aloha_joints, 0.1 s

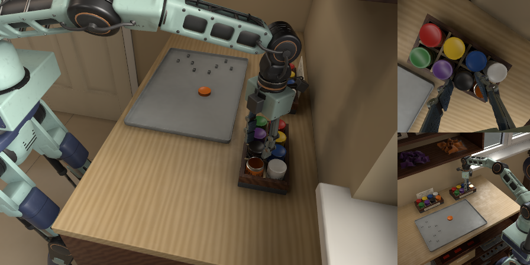R joints 14 70 35 43 -34 74 -30, 717 -25 85, 1 0 -100, 65 -76 0, 55. Torso joints 401. Base. Camera 613 -589 637, -7 72 -69, 99 12 3
[0.242, 1.222, 0.608, 0.744, -0.594, 1.290, -0.530, 0.40, 0.401, 0.000, 0.000, 0.000]

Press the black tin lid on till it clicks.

[0.246, 1.213, 0.608, 0.757, -0.593, 1.283, -0.527, 0.43, 0.401, 0.000, 0.000, 0.000]
